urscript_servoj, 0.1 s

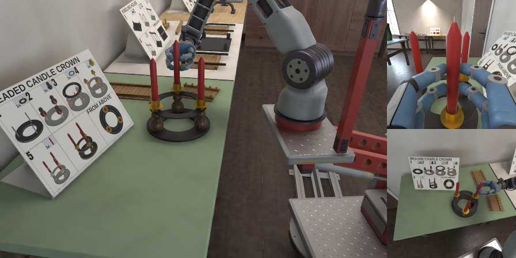R joints 47 41 110 58 102 -68, 717 -139 202, 22 97 -8, 97 -22 4, 15, tips 19 -13 147, 18 19 146, -18 17 147, -18 -14 146. Torso joints 355. Base. Camera 723 1045 644, -4 -85 -52, -100 5 0
servoj([0.8163, 0.7112, 1.9191, 1.0063, 1.7752, -1.1836])
rq_move(224)
set_thumb([0.019, -0.013, 0.147])
set_index([0.018, 0.019, 0.146])
set_middle([-0.018, 0.017, 0.147])
set_ring([-0.018, -0.014, 0.146])
set_torso([0.355])
set_base([0.000, 0.000, 0.0000])

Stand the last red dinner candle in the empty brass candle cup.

servoj([0.8163, 0.7358, 1.9180, 1.0022, 1.7611, -1.2036])
rq_move(254)
set_thumb([0.018, 0.002, 0.141])
set_index([0.017, -0.003, 0.137])
set_middle([-0.019, -0.004, 0.138])
set_ring([-0.019, 0.004, 0.138])
set_base([0.000, 0.000, -0.0004])
